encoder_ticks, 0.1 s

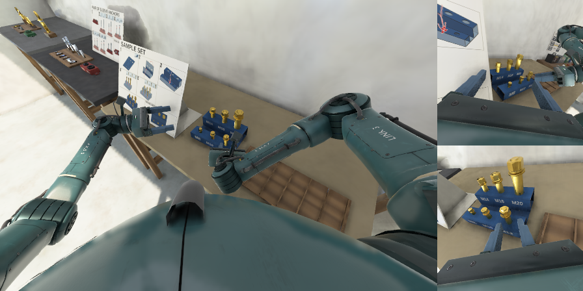R joints 74 22 -117 117 8 -100 123, 454 -95 65, 84 -18 -51, -22 -98 -2, 32. L joints 38 23 -24 59 -62 74 -89, 571 106 130, 15 -99 -6, -99 -15 0, 98. Torso joints 403. Base. Head -9 52. Camera 104 -11 524, 62 -9 -78, -15 -99 0
2890,2303,713,3380,2137,913,3447,32,2476,2304,1772,2724,1347,2886,1034,98,403,0,0,2048,1951,2634

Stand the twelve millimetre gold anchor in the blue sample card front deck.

2889,2340,755,3467,2204,857,3454,32,2475,2304,1772,2725,1347,2886,1035,98,402,0,0,2048,1953,2633
